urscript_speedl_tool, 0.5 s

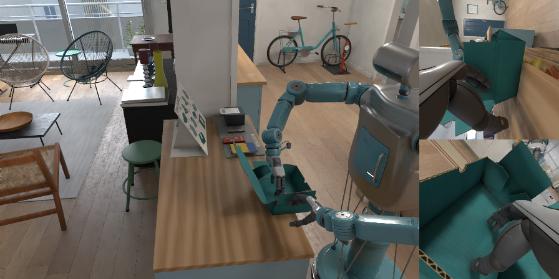R 271 861 1065, -6 100 0, 11 0 -99, 71, tips 13 6 124, 22 98 125, 4 88 125. L 284 796 831, -67 66 33, -18 30 -94, 63, tips 15 -8 124, 21 -88 125, 4 -85 125. Base. Camera 1737, -1 50 86, 100 2 0

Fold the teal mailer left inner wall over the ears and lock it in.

speedl(in_tool([-0.001, 0.000, -0.062, 0.00, 0.00, 0.00]), a=5) # right
rq_move(70) # right
set_thumb([0.004, 0.000, 0.000]) # right
set_index([-0.002, -0.026, 0.003]) # right
set_middle([0.001, 0.002, 0.000]) # right
speedl(in_tool([-0.005, 0.064, 0.003, 0.01, 0.03, -0.01]), a=5) # left
rq_move(88) # left
set_thumb([0.000, 0.000, 0.000]) # left
set_index([0.000, 0.000, 0.000]) # left
set_middle([0.000, 0.000, 0.000]) # left
set_base([0.000, 0.000, 0.000])
